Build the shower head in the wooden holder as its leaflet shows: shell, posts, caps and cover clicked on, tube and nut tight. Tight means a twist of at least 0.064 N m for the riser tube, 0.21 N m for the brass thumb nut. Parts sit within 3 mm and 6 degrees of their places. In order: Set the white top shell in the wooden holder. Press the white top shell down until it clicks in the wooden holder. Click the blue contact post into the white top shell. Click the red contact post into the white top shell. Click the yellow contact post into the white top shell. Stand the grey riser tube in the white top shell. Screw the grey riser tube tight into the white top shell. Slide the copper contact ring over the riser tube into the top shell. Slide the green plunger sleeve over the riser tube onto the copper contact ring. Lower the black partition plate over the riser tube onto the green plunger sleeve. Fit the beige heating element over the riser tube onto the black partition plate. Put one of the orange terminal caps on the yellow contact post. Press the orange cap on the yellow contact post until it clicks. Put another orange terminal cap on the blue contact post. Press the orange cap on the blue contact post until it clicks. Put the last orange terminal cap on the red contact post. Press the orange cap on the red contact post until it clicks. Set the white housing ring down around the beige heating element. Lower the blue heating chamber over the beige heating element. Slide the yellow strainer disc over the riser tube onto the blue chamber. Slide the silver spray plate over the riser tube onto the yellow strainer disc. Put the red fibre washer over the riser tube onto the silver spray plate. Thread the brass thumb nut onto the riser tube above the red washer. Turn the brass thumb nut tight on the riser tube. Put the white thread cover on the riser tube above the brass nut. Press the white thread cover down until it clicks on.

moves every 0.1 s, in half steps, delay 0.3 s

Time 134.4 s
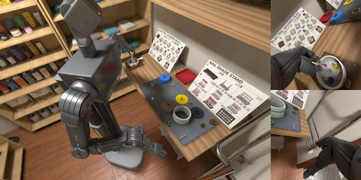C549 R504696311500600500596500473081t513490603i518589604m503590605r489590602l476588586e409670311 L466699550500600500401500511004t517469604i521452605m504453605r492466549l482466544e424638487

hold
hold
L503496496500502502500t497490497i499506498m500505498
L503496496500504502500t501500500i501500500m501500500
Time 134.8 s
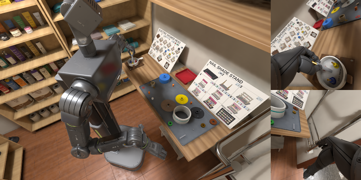C549 R504696310500600500596500473081t513490603i518589604m503590605r489590602l476588586e408670311 L466699550501600500402501519004t517469604i520452605m504453605r492465547l482465543e426638488

Lt500501500i500499500m500499500
L500498498500498500500t500501500i500498500m500498500
L500498498500460500500t499501500i499497500m500497500
L498498498500416500500t499502500i500497500m500497500
L499498496500384500500t499502499i500497500m500497500e426540419
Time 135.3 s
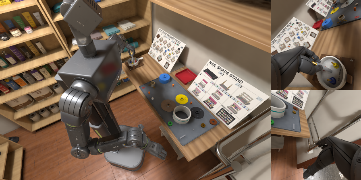C549 R504696310500600500596500473081t513490603i518589604m503590605r489590602l476588586e408670311 L467699550500600500402500520007t518471604i521451605m504452605r492464547l482465543e426637489

L499498496500370498500
L501496496502366498500t498501500m500498500r500502502l500500502e452540421
L503496496503366496500t497501500i499499500m501498500r500502505l500501503
L504496499505366497500t497501501r500501505l501503504
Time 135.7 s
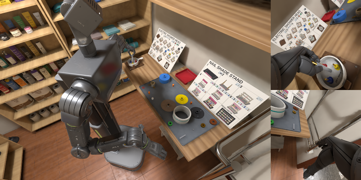C549 R504696310500600500596500473081t513490603i518589604m503590605r489590602l476588586e409671311 L466699550498600499403498474013t517474604i521448605m504449605r492464547l482465543e416642478

L506496501505366497500l500502504
L504496503504364499500r500500503l500501503
L502496502504370501500t499498500i500502500m500502500r500500503l500500503
L500496500504404503500t499495500i500505500m500504500
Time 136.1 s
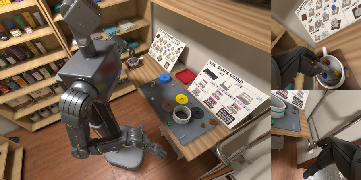C549 R504696310500600500596500473081t513490603i518589604m503590605r489590602l476588586e409671311 L466699550499600498448498414016t514475604i520446605m505447605r492466552l482467546e415651467

L498496500504444503500t499495500
L498498498502474502500t500495500i500505500m500504500
Lt500500499i500505500m500499500
L498498498500494502500t500498499i500503500m500501500
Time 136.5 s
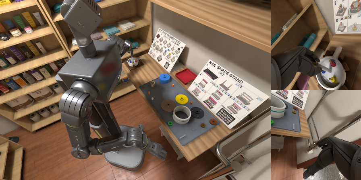C549 R504696310500600500596500473081t513490603i518589604m503590605r489590602l476588586e409671311 L467699550501600499508499400012t513473605i520448605m505449605r492466555l482468549e426660464

L498498500500504502500t501489497i499504498m500505498
L498500498500544500500t502481494i498507497m500508497r500500497l501500498
L498500498500588500500t501484495i498506497m500506497e421450510
L498498498500622500500t501482494i498507497m500507497
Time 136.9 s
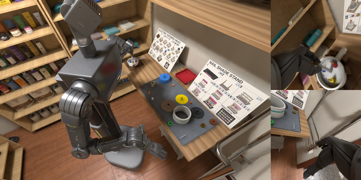C549 R504696310500600500596500473081t513490603i518589604m503590605r489590602l476588586e409671311 L467699550500600500519500402009t513472605i520452606m505450605r492466555l482467550e429661464

L498498500500628498500t500481492i498509496m500508496r500500498l501500498
L498496502503594496500t499480491i498511495m500509495r500500498
L500496502503550496500t497479490i498513495m500510495r500500498l500500498
Lr500500498l500500498
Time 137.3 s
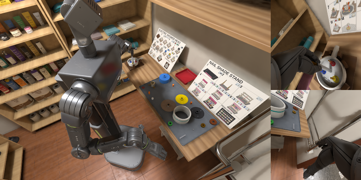C549 R504696310500600500596500473081t513490603i518589604m503590605r489590602l476588586e409671311 L467699550499600499470499405006t516469605i520451605m505451605r492466552l483467548e415651468

L502496498t494479491r500500498
Lt493478490m499508496r500500498l500499498
hold
L500498498500526500500e505498505
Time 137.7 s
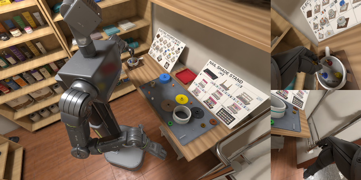C549 R503696310500600500596500473081t513490603i518589604m503590605r489590602l476588586e409671311 L466699550500600500443500418005t518469604i520451605m505452604r492466550l483467546e412646470

L500498498498568502500t493478490r500499499l500499499e508486524
L500498500500584500500t492482492i498510496m501506497
L502496500500562498500t490485493i498509496
Lt490484493i498510496r499499499l500499500
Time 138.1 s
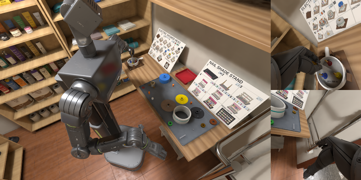C549 R504696310500600500596500473081t513490603i518589604m503590605r489590602l476588586e409671311 L467699550500600500436500423004t517468604i520452605m504452605r492466548l482466544e412646471

L502496498t489482491i498511495m500507496
L502496498500504500500t489479490i498512495m500507496r500499499
Lr500499499
Lt488479490i497510496
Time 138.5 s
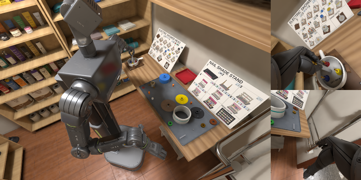C549 R503696311500600500596500473081t513490603i518589604m503590605r489590602l476588586e409671311 L466699550500600500415500447004t519468604i520452605m505453604r492465547l482465543e413644474

L502496498500508500500m501508496
L500498498500546500500
L500498498500582500500
L502496498500576500500
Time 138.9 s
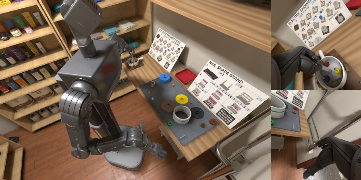C549 R504696310500600500596500473081t513490603i518589604m503590605r489590602l476588586e409671311 L466699550500600500414500448003t518468604i521453605m504453604r492464547l482465543e413644475

L505496497500548498500t487481490i497513495
hold
Lt485481490m500504497
hold
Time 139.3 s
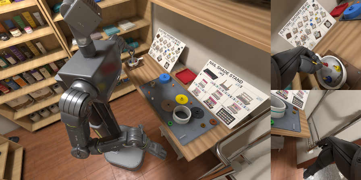C549 R504696311500600500596500473081t513490603i518589604m503590605r489590602l476588586e409671311 L466699550500600500402500482002t521467604i521451605m504454604r491464547l482465543e418641481

hold
Lt495491497i498506498m500502499
Lt500501500i500499500m501500500
Lm500499500
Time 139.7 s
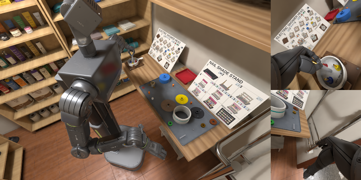C549 R503696311500600500596500473081t513490603i518589604m503590605r489590602l476588586e409671311 L466699550501600500401501487000t521466603i522452605m504455604r491464547l482465543e419641482

Lt499502500i500498500m500498500
Lt499502500i500498500m500497500
Lt499502500i500497500m500497500
Lt495506500i500495500m501493500r500501503l500501502
Lt493506501i499496500m501492501
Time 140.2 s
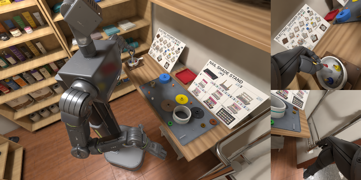C549 R504696310500600500596500473081t513490603i518589604m503590605r489590602l476588586e409671311 L467699550501600500401501487004t522469604i522451605m504454604r491464547l482465543e419641482

Lt493505501m501495501r500501506l500502505
Li499499500r500500504l500500503
L498490498t497501500r500500502l500500503
L498472498i499500500r500500502
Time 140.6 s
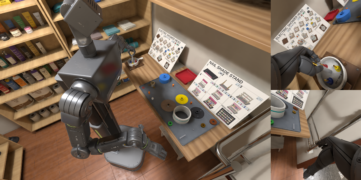C549 R504696310500600500596500473081t513490603i518589604m503590605r489590602l476588586e409671311 L467699550501600500401501487017t517475604i521446605m505446605r492465549l482466545e419641482

L498448498
L500424498l501500501
L500418498r500500501
L500428498
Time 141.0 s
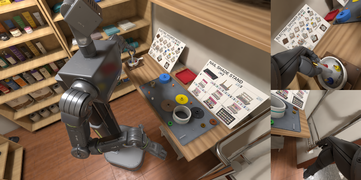C549 R504696310500600500596500473081t513490603i518589604m503590605r489590602l476588586e409671311 L467696550500600500401500487019t513476604i520445605m505445605r492465553l481466548e417639482

L501450496l500501501
Lr500501501
hold
L500496498
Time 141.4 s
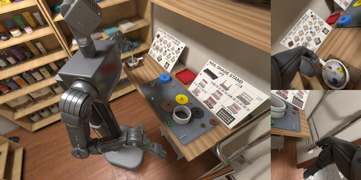C549 R504696310500600500596500473081t513490603i518589604m503590605r489590602l476588586e409671311 L466685550500600500401500487019t513476604i520445605m505445605r492466554l482466549e414635482

hold
hold
B503498495
B510492481
B520485464
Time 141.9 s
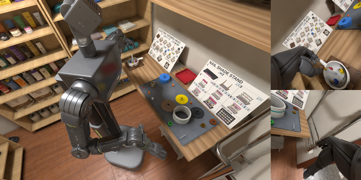C549 R504696310500600500596500473081t513490603i518589604m503590605r489590602l476588586e409671311 L467682550501600500401501487019t513476604i520445605m505445605r492466555l482467550e413634482

B527479450
L510492487502500502500 B530476444
B528477448
B523483459
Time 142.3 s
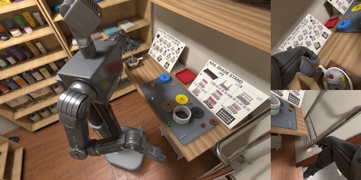C549 R502695303501600499594499467081t513490603i518589604m503590605r489590602l476588586e408671308 L478683544501600499400501492019t513476604i520445605m505445605r492466555l482467550e422634478

B513491476
hold
hold
L497504508
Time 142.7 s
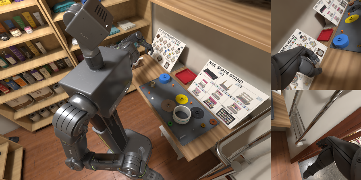C549 R499697277500600500588500453081t513490603i518589604m503590605r489590602l476588586e405671299 L512681519500600501400500508019t513476604i520445605m505445605r492466555l482467550e445634465

hold
hold
hold
hold
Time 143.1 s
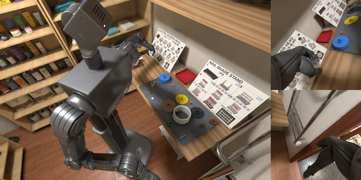C549 R496696277500600499588499452081t513490603i518589604m503590605r489590602l476588586e404671298 L513682519500600500400500509019t513476604i520445605m505445605r492466555l482467550e447634464

hold
hold
hold
hold
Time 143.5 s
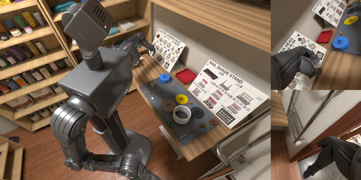C549 R497696276500600500588500452081t513490603i518589604m503590605r489590602l476588586e404671298 L514682518500600500400500509019t513476604i520445605m505445605r492466555l482467550e447634464

hold
Lt500501500i500498500
Lt499508501i499490502m500506497
Lt499520502i497478502m499517480
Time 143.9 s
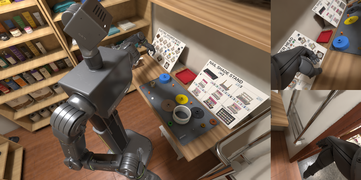C549 R497696277500600500588500452081t513490603i518589604m503590605r489590602l476588586e404671298 L514682519500600500400500509019t513476604i520445605m505445605r492466555l482467550e447634464

Lt500529500i494472499m500518466
Lt501526497i494477496m500510469
Li498487497m501502478
Li498495498
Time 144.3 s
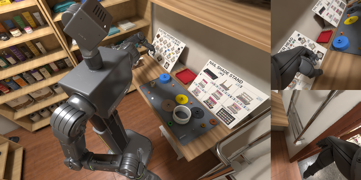C549 R497696277500600500588500452081t513490603i518589604m503590605r489590602l476588586e404671298 L514682519500600500400500509028t512484606i519434608m505454599r492466555l482467550e447634464

hold
hold
hold
hold
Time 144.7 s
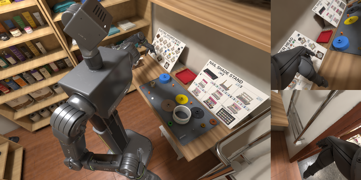C549 R497696277500600500588500452081t513490603i518589604m503590605r489590602l476588586e404671298 L514682519500600500400500509059t513509603i514412604m505464564r492466555l482467550e447634464

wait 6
L508486487498496500500
L519476473496488499500
L535472447494478501500e481514481
L553478421490466500500t500492502i500508502e483532469
L572486394486456498500t500486502i500514502e486542463
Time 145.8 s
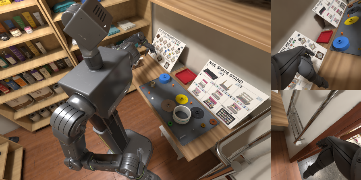C549 R497696277500600500588500452081t513490603i518589604m503590605r489590602l476588586e404671298 L515680517500600499400500507061t513510603i513411604m505464563r492466555l482467550e446634464

L585496376484450497500t500484501i500516501e490546462
L593504363485446495500t500490500i500509500e500552462
L594510359483446493500t500494500i500505500m500500499e515560460
L594514357483448491500e532570454
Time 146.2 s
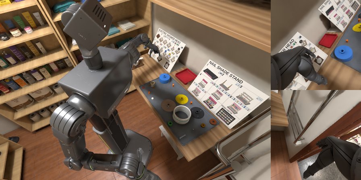C549 R497696277500600500588500452081t513490603i518589604m503590605r489590602l476588586e404671298 L526678502501600493401499484042t513498605i513424606m505464563r492466555l482467550e444639459

L594516357485452492500t500493500i500506500e549578447
L592520357487454492500t500485498i501514499m500500498r500500498l501500498e559576449
L592522357487456492500t500499500i500502500m500499500r500499500l501500500e564566456
L590524356489458492500t500505500i500495500m500500501r500500501e573566447
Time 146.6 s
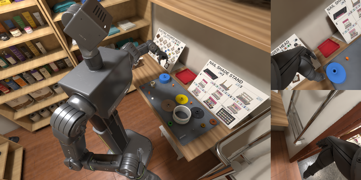C549 R497696277500600500588500452081t513490603i518589604m503590605r489590602l476588586e405671298 L542681478507599485411500455032t513491605i513430606m505464562r492466555l482467550e448651451

L590526356489460490500r500500501l500500501e584570430
L588528356491462491500e591570413
L588528354493466491500e591554425
L586530354493468493500e592544422
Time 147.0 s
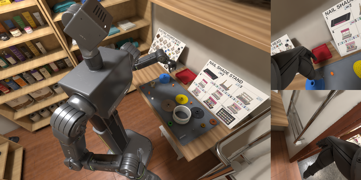C549 R497696277500600500588500452081t513490603i518589604m503590605r489590602l476588586e405671298 L557685454515597482424500435030t513490605i513431605m505464562r492466556l483467550e460663442

L584532355495470493500e590542393
L584534357495472493500e588538370
L582534355495476493500e582528355
L582534353497480493500
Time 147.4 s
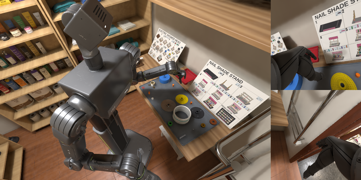C549 R497696276500600500588500452081t513490603i518589604m503590605r489590602l476588586e404671298 L572691430523596482439500421032t513491604i513430605m505464562r492466556l482467550e475671428

L582536353497482493500
L580540353497482493500
L580544355497484493500e581476402
L578548357499488496500e584466416
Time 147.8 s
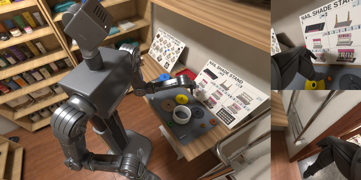C549 R497696276500600500588500452081t513490603i518589604m503590605r489590602l476588586e405671298 L587697406529594483450500413032t513491604i513430605m505464562r492466556l482467550e489675405

L575550360499490496500e592458432
L567552373e592450442
L556552390498496498500e587446451
L541548422498496498500e571452461
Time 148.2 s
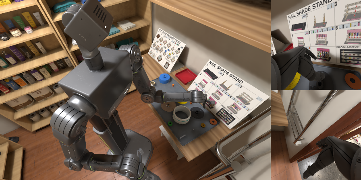C549 R497696276500600500588500452081t513490603i518589604m503590605r489590602l476588586e404671298 L599704384532593484457500410032t513491604i513430605m505464562r492466556l482467550e500672392

L526542452
L512528478
hold
hold
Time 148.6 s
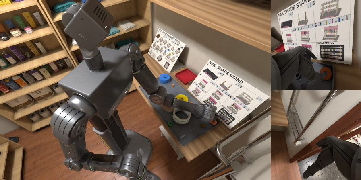C549 R497696276500600500588500452081t513490603i518589604m503590605r489590602l476588586e404671298 L610713365535593486460501408032t513491604i513430605m505464562r492466556l482467550e516661382

hold
hold
hold
L498500502
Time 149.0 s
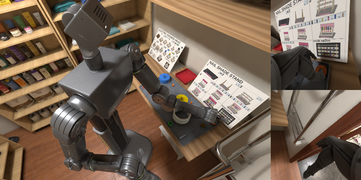C549 R497696276500600500588500452081t513490603i518589604m503590605r489590602l476588586e404671298 L610715364535593485460500408032t513491604i513430605m505464562r492466556l482467550e518660381

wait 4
L497500504
hold
hold
hold
L497516504
L497536504
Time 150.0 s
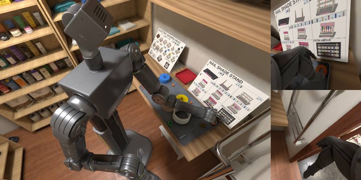C549 R497696276500600500588500452081t513490603i518589604m503590605r489590602l476588586e404671298 L610715364534593485460500408032t513491604i513430605m505464562r492466556l482467550e518661381

L499550504
L500552502
L500544502
L498532502
L496518501
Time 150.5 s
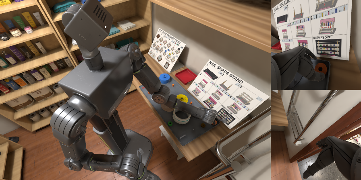C549 R497696276500600500588500452081t513490603i518589604m503590605r489590602l476588586e404671298 L610720365534593485460500408032t513491604i513430605m505464562r492466556l482467550e519659381

hold
hold
Lt500496500i500503500
Lt499494500i500505500
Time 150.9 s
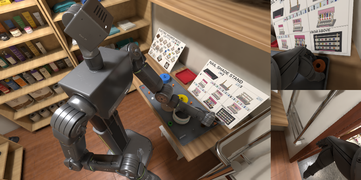C549 R497696276500600500588500452081t513490603i518589604m503590605r489590602l476588586e404671298 L610727365535593485460500408032t513491604i513430605m505464562r492466556l482467550e523657380

hold
Li500505500
Lt499495500i499500500
hold
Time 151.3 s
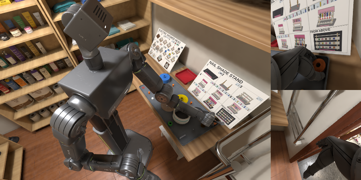C549 R497696276500600500588500452081t513490603i518589604m503590605r489590602l476588586e404671298 L610727364535593485460500408028t514489605i513433605m505464562r492466556l482467550e523657380

Lt499495500i500499500
hold
Lt499495500
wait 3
Lt499499500
Lt499495499i500505500m500500499r500500499
Lt500490498i501510499m500500497r500500497l500500498
Ll501500498
Lt500490499i501509499m500500497l501500498
Li500509499m500500497r500500498l501500498
Lr500500498
Lm500500497r500500498l500500498
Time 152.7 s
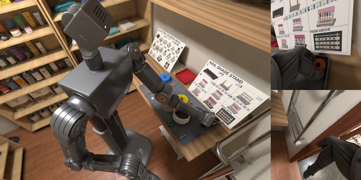C549 R497696276500600500588500452081t513490603i518589604m503590605r489590602l476588586e404671298 L610727365535593485460500408026t514487604i513433605m505464559r492466553l483467548e523657380

hold
Lt500490499i501509499m500500497r500500498l500500498
hold
L500494502
L500480502m500499499r500499498l500499499
L496456501500504500500t500492499i501508499
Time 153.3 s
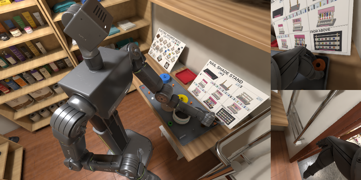C549 R497696276500600500588500452081t513490603i518589604m503590605r489590602l476588586e404671298 L610727365534593485460500408025t514486605i513433605m505464555r492467550l482467545e523657380

L488428502500512500500t500495499i501505499m500499500r499499499
L473406502500526500500m500500502r499499501l500499501
L459394504500542500500i500505500
L449398504500554500500t500493499i500506500l500500501
